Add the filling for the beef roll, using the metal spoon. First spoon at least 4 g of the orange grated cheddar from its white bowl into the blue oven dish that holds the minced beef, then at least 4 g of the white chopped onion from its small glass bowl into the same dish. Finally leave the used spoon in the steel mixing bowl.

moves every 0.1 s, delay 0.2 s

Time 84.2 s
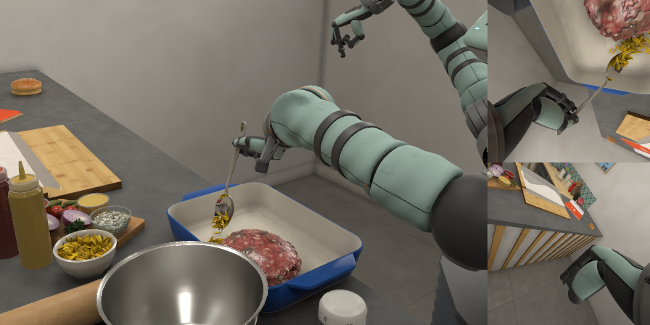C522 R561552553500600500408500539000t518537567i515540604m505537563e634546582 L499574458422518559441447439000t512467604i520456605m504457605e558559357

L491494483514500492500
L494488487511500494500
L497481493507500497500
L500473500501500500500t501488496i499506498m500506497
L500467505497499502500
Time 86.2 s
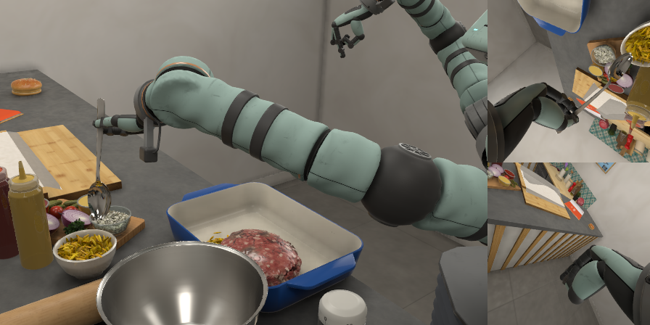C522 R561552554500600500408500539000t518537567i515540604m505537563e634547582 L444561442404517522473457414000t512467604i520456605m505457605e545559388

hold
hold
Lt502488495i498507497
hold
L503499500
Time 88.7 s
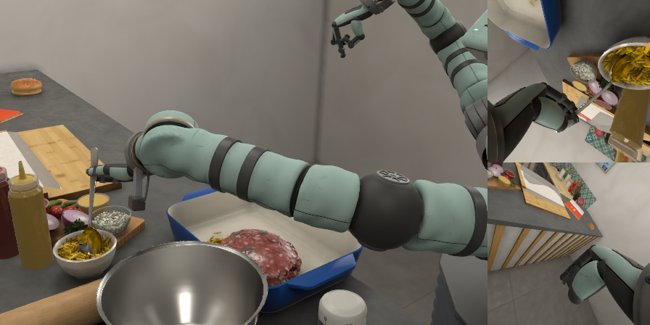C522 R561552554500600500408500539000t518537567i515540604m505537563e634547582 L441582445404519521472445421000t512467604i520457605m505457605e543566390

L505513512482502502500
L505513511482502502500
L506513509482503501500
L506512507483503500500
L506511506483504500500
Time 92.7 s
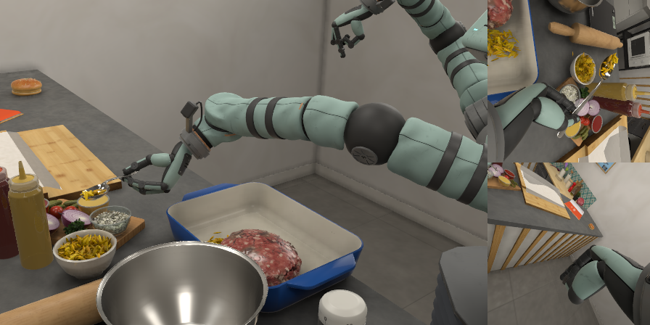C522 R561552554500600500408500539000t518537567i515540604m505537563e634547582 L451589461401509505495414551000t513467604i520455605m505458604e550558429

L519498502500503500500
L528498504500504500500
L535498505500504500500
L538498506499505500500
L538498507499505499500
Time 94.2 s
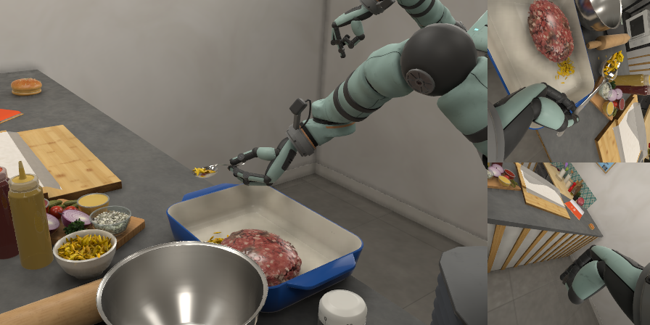C522 R561552554500600500408500539000t518537567i515540604m505537563e634546582 L501589472405509529507414551000t513468604i520456605m505458605e565526415

L511496505512501492500
L505496503514501491500
L503495502515501491500
L502494501515501490500
L501494500515501490500
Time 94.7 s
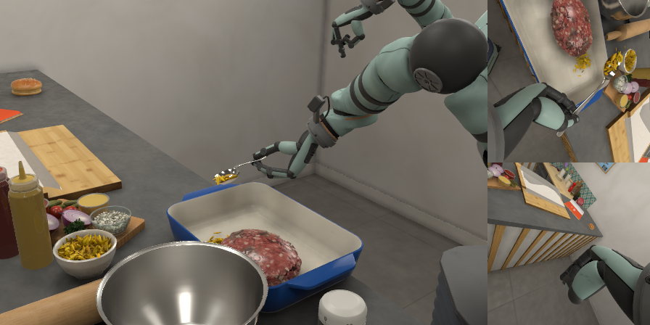C522 R561552554500600500408500539000t518537567i515540604m505537563e634546582 L509587476408514535498405532000t513468604i520456605m505458605e563527406

L500495498516501491500
L500495497516501491500
L499493495515500490500
L498492494515500491500
L497491493515501491500
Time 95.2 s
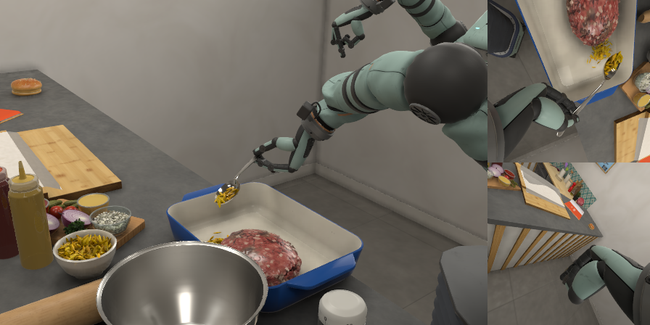C522 R561552554500600500408500539000t518537567i515540604m505537563e634546582 L509585476411520541479402503000t513467604i520456605m505458605e558533392

L497490492515501491500
L496490491516500491500
L496491490516500491500e499514476
L495492489515500491500t499487495m500503499
L494492488515500491500
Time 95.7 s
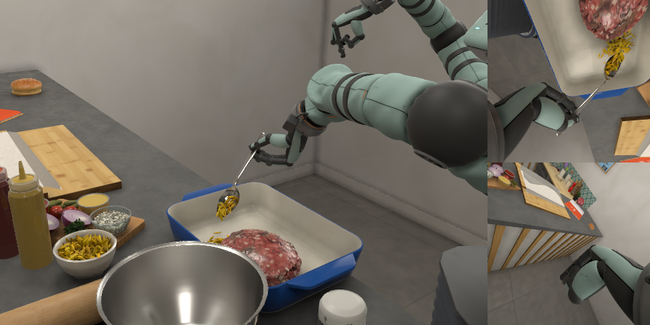C522 R561552554500600500408500539000t518537567i515540604m505537563e634546582 L507581472415523548462411475000t513467604i520456605m505458605e557540377

L493492487516501491500
L493491485516501491500
L492490483515500491500m500505497
L491488483515500491500
L491489483516500491500
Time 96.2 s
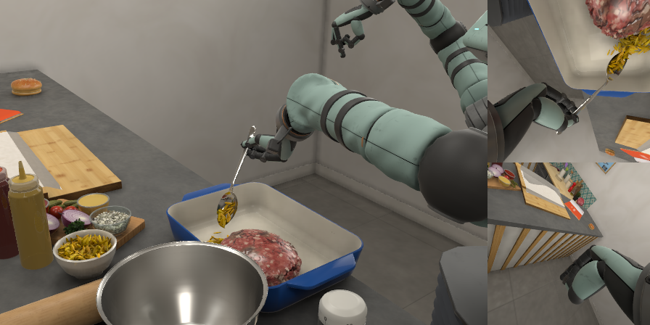C522 R561552554500600500408500539000t518537567i515540604m505537563e634546582 L503577466419522555448430451000t512467603i520456605m505457605e557550365

L491491482516500491500
L490492481515500491500
L490493481515500491500
L491493482515500492500
L492492484513500493500
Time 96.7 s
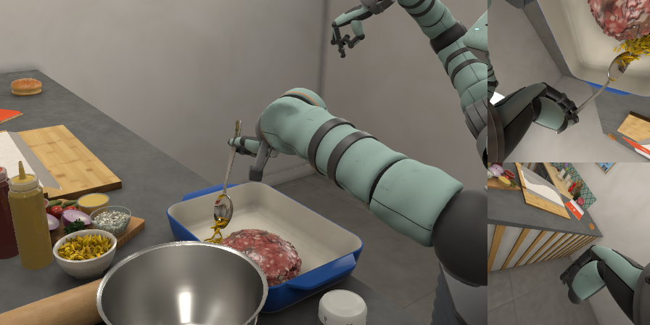C522 R561552553500600500408500539000t518537567i515540604m505537563e634546582 L497572456423519561438458434000t512467603i520457605m506457605e558562356

L495485490509500496500
L499477497
L500471504499499501500t501488495i498507497m499506497
L498469509496498502500
L488475511495496503500
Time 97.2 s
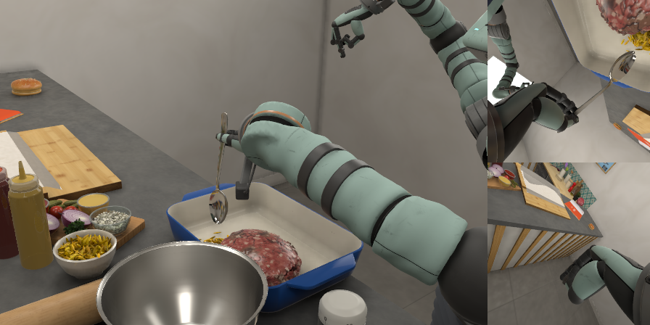C522 R561552553500600500408500539000t518537567i515540604m505537563e634546582 L493564450424516564435474429000t512467603i520457605m506457605e558564355

L476485512495493503500
L466493512496491502500
L459498513496489502500
L456500513496488502500
L456501513496488502500
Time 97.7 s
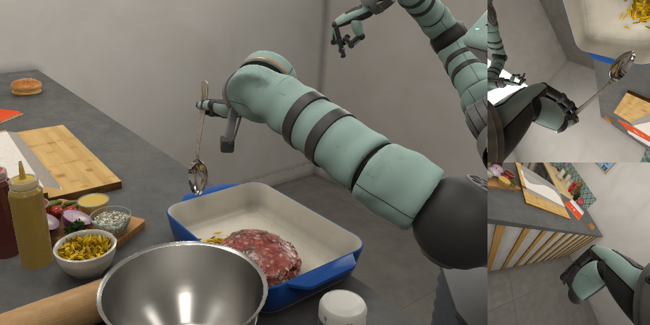C522 R561552553500600500408500539000t518537567i515540604m505537563e634546582 L480556457417518553444466424000t512467603i520457605m505457605e552557369

L457503513496489502500
L460505511497491502500
L467508508498493501500
L474511505499496501500
L483510502
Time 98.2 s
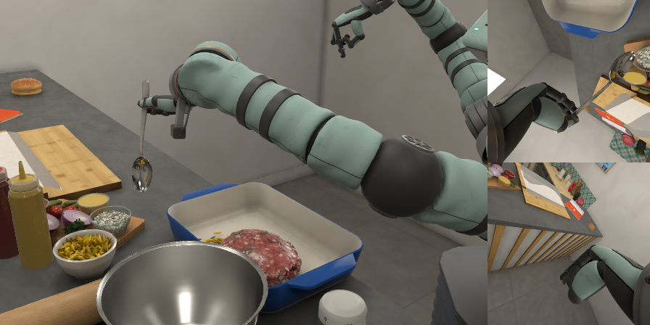C522 R561552554500600500408500539000t518537567i515540604m505537563e634546582 L458558463409519537458460419000t512467603i520457605m505457605e546556389

L491507500t502488495m499507496
L496503499
hold
L503499499500499500500
hold
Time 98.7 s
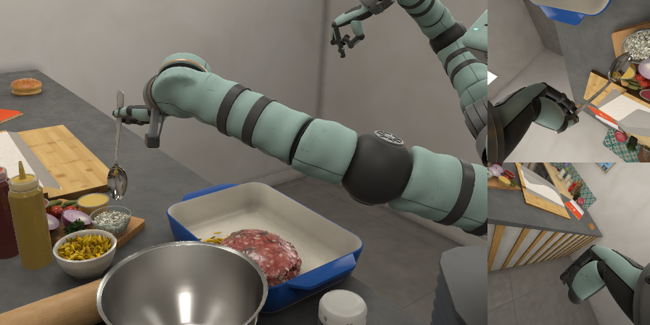C522 R561552554500600500408500539000t518537567i515540604m505537563e634546582 L448562465408518534461459418000t513467603i520457605m505457605e544560403

hold
L501502496503500500500
L500505493505500499500
L498509488508500499500
L497513486510500499500
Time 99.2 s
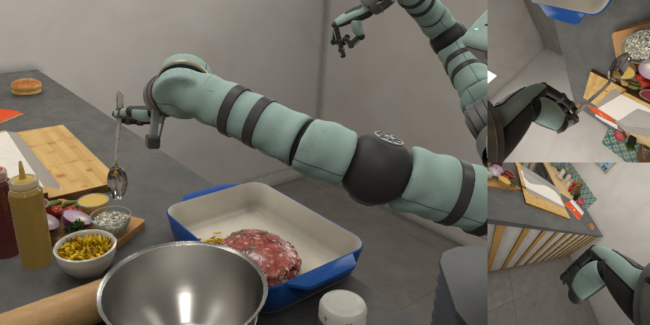C522 R561552554500600500408500539000t518537567i515540604m505537563e634546582 L448563464408518534462461416000t513467603i520457605m505457605e543561400

L499514491507500499500
L501514497501500500500
L504513506494501502500
L506512512489502503500
L507511515486502503500
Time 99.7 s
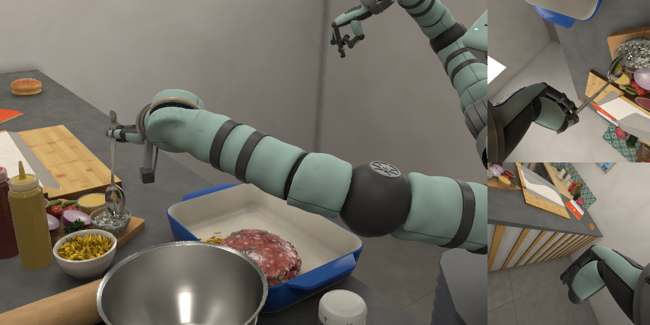C522 R561552553500600500408500539000t518537567i515540604m505537563e634546582 L446571460408516535461469413000t513467603i520457605m505457605e542568395

L507510516484501503500
L507509516483501504500
L507510515483502504500
L507512514483502504500
L507512514482501505500
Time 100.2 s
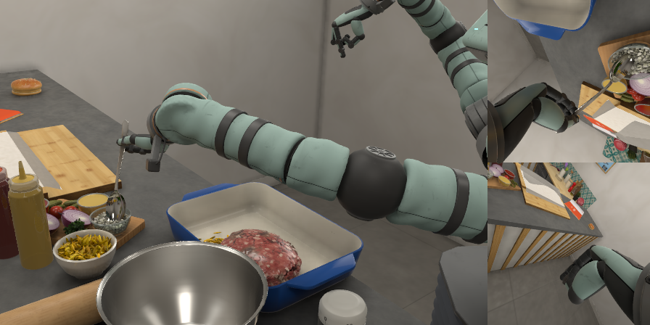C522 R561552554500600500408500539000t518537567i515540604m505537563e634546582 L448577469408519533462446425000t512467603i520457604m505457605e543564402

L507513512482501505500
L508514510483502505500
L508514508483502505500
L507514507483502505500
L507514506483502505500
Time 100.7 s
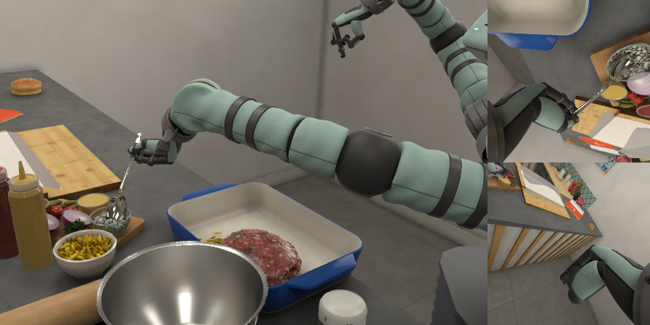C522 R561552554500600500408500539000t518537567i515540604m505537563e634546582 L451586477407522530466419453000t512468603i520457604m505457605e545562415

L507513505483501505500
L507512505483501505500
L507511504483501505500
L506509503484501506500
L506508502484501506500
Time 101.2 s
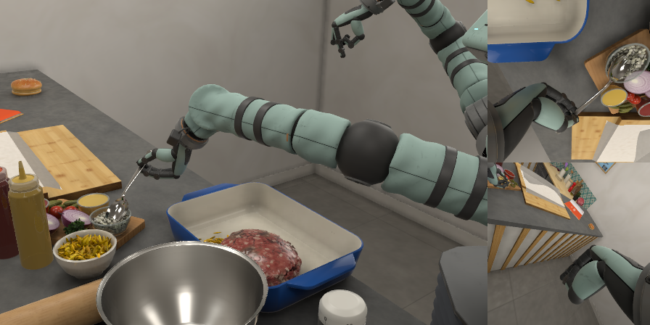C522 R561552554500600500408500539000t518537567i515540604m505537563e634546582 L453594481406522526473406480000t512467603i520457605m505457605e546562422

L507507502483501506500
L507505502483500506500
L507503501484500506500
L507501501484501507500
L507499500484501507500
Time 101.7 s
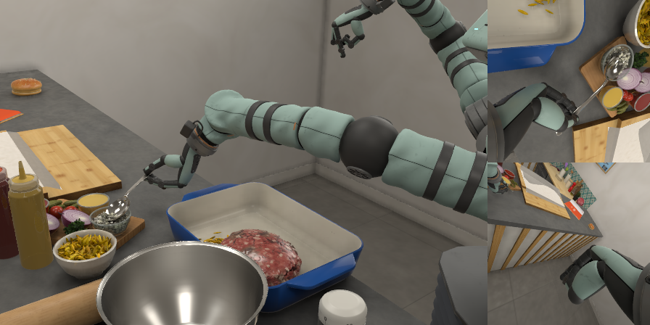C522 R561552554500600500408500539000t518537567i515540604m505537563e634546582 L456599483404518520485402515000t513468603i520456605m505458604e550564433

L508497499486500506500
L508493499488500505500t501487496m500504498
L508490499490501504500
L509489499491501503500
L508489498492501503500
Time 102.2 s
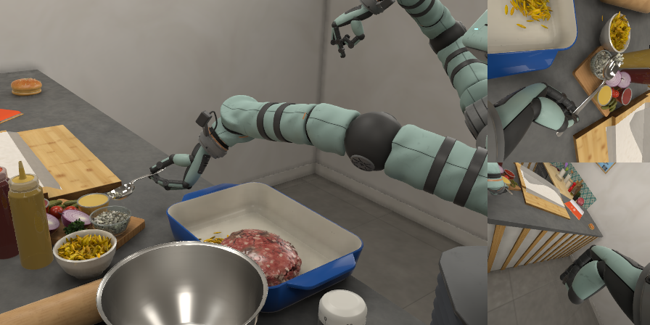C522 R561552554500600500408500539000t518537567i515540604m505537563e634546582 L459597484402512518496409541000t513468604i520456605m505458604e553562438

L507491498494500503500e501501501
L505493498496500502500
hold
hold
hold
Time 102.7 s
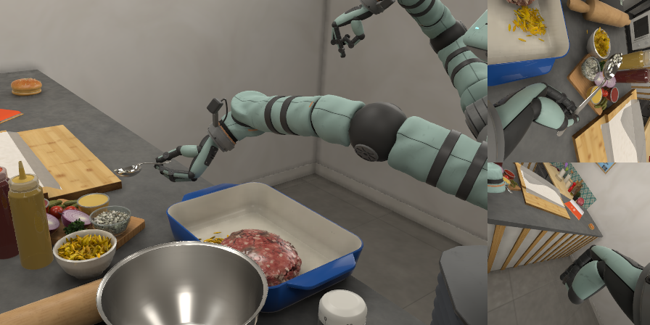C522 R561552554500600500408500539000t518537567i515540604m505537563e634546582 L461593484402510518500414551000t513467604i520456605m505458605e554560438

hold
hold
L502497497
hold
hold
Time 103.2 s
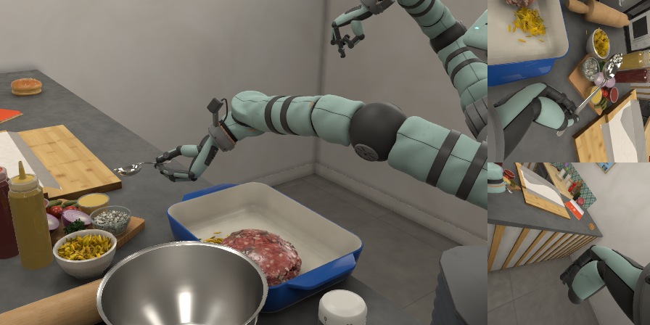C522 R561552554500600500408500539000t518537567i515540604m505537563e634546582 L461593484402510518500414551000t513467604i520456605m505458605e554560438

hold
L506498497
L512498496500501500500
L520496494500502500500
L528495492500503500500
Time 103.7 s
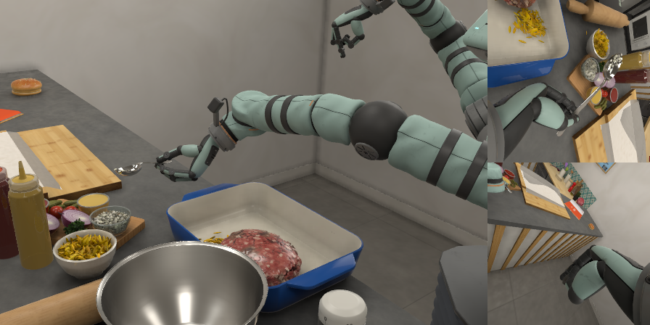C522 R561552554500600500408500539000t518537567i515540604m505537563e634546582 L463593484402510518501414551000t513467604i520456605m505458605e554556436

L534495490500503500500
L536495490500503500500
L536495490500503499500t500487495
L536496490500503499500
L536496490500503499500
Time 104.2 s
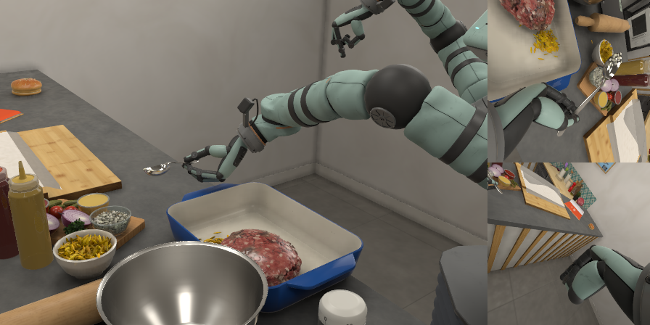C522 R561552554500600500408500539000t518537567i515540604m505537563e634546582 L479591480403510524504414551000t513467604i520456605m505458605e558539425

L536495490500503499500
L536495491500503499500
L535495491500503499500
L530495493503503498500
L524495497506502496500
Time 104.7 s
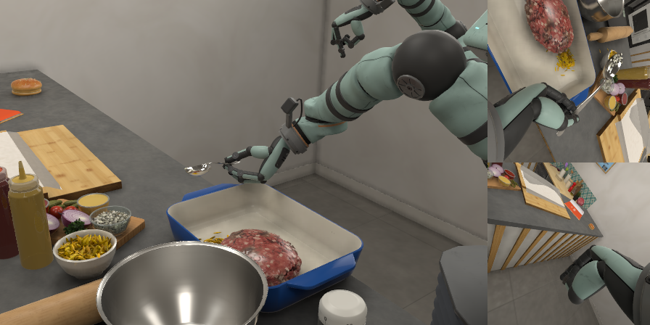C522 R561552554500600500408500539000t518537567i515540604m505537563e634546582 L499590475405511530506414550000t513467604i520456605m505458605e564528417

L516495500509501494500
L509495502512501492500
L505495502514501491500
L503494501515500491500
L501494500515500491500
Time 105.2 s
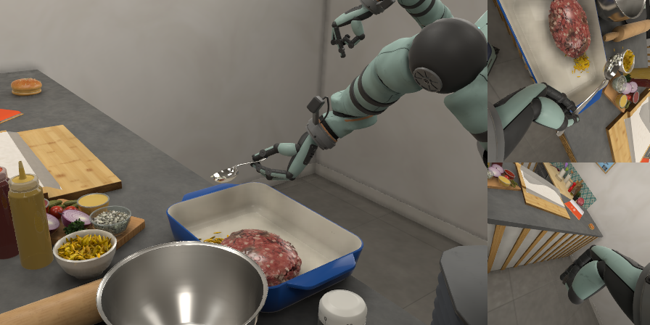C522 R561552554500600500408500539000t518537567i515540604m505537563e634546582 L509588475408515535498406535000t513467604i520456605m505458605e563527407

L500495499515501491500
L500495498515501491500
L500494496515501490500
L499493495515501490500e495511475
L497491494515500491500
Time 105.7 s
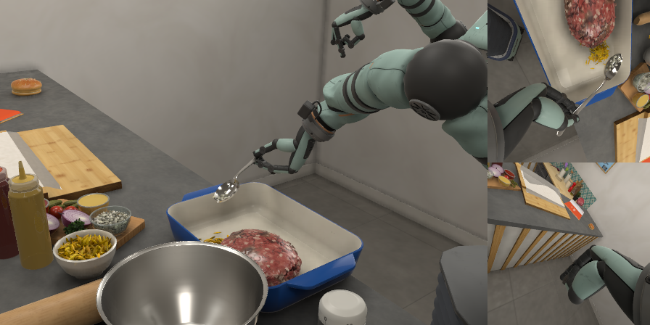C522 R561552554500600500408500539000t518537567i515540604m505537563e634546582 L509586476411520541481402507000t513467604i520456605m505458605e558532393

L497490493516500491500
L497490491516500491500
L496490490515500491500
L495491489515501491500
L494492488515501492500
